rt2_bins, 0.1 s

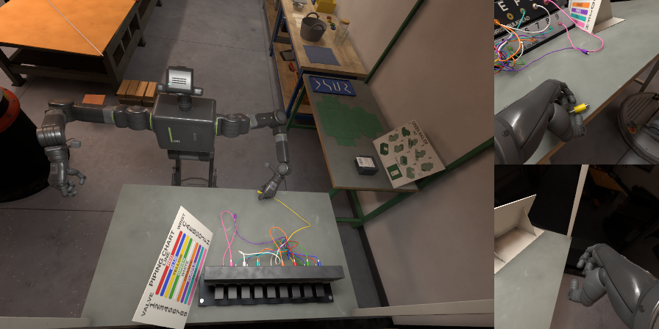R 373 -371 1164, 7 35 -93, 98 -17 1, 15, tips 17 26 106, 17 68 108, 7 43 74, -10 40 66, -22 39 60. L 195 437 847, -11 -34 -93, -95 32 -1, 14, tips 17 -26 107, 17 -67 107, 6 -44 74, -10 -40 66, -22 -39 59. Base. Camera 819 154 2057, -56 14 -81, 3 99 15

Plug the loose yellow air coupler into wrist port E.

0 128 128 128 128 128 128 216 128 128 128 128 128 128 128 128 128 128 128 128 128 128 128 128 128 129 128 128 128 215 128 128 128 128 128 128 128 128 128 128 128 128 128 128 128 128 128 128
